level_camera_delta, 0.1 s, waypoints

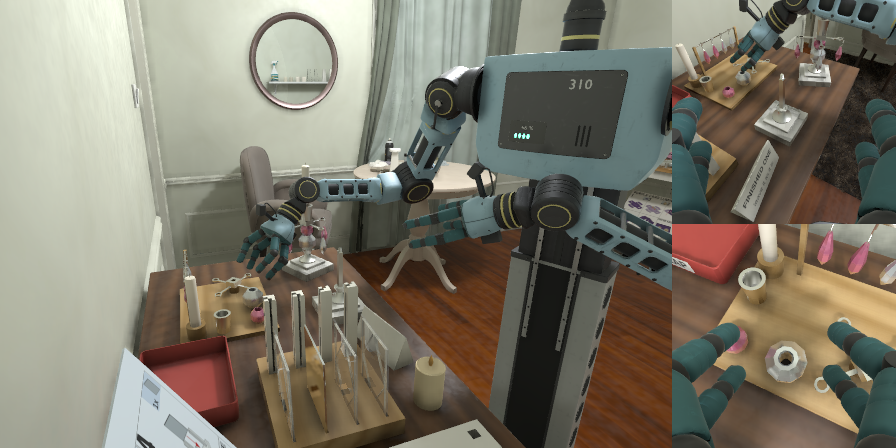R -192 410 887, -50 70 -50, -70 0 71, 61, tips 19 -39 131, 19 39 131, -19 39 131, -19 -39 131. L 181 252 730, -71 37 60, 65 0 76, 112, tips 19 66 131, 19 -66 131, -19 -66 131, -19 66 131. Base. Camera 1306, 0 32 95, 100 0 0

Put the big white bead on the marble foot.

R497517498500500500500t500500500i500500500m500500500r500500500 L500500500i500500500m500500500 B500500500
